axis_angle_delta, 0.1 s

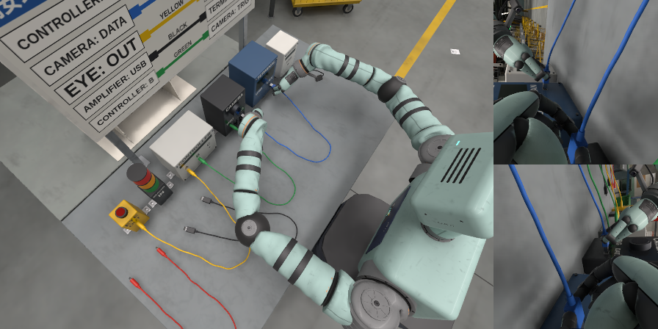R 670 -264 45, 58 0 -82, 0 100 0, 6, tips 14 25 90, 15 51 91, 6 37 53. L 669 -82 45, 57 0 -82, 0 100 0, 6, tips 14 -25 90, 15 -51 91, 6 -37 53. Base. Camera 377 329 821, 22 -32 -92, -79 -61 2

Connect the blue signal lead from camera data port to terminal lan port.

right position: 0.3 0.0 0.0; gripper: 0.0; thumb: 0.0 0.5 -0.2; index: 0.1 -0.6 -0.3; middle: 0.0 -0.1 0.1
left position: 0.2 0.0 0.0; gripper: 0.0; thumb: 0.0 -0.5 -0.2; index: 0.1 0.5 -0.3; middle: 0.0 0.1 0.1
base: 0.0 0.0 0.0
